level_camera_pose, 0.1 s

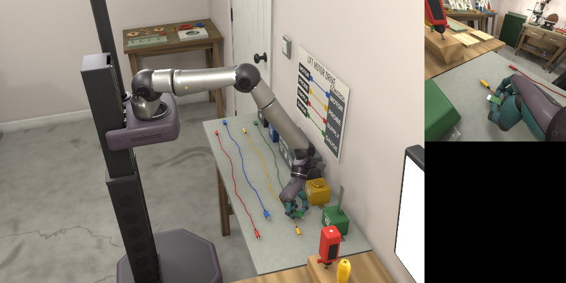R 240 1028 1003, 25 89 -37, -84 1 -54, 5, tips 18 33 107, 18 60 109, 6 46 62, -10 43 56, -22 42 50. Base. Camera 1044, -4 56 83, 100 7 0
R560757501525589463416501446005t500500500i500500500m500500500r500500500l500500500 B500500500

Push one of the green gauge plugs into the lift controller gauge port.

R560755501524589463416500446000t501510495i501488494m500500499r499501499l500501500
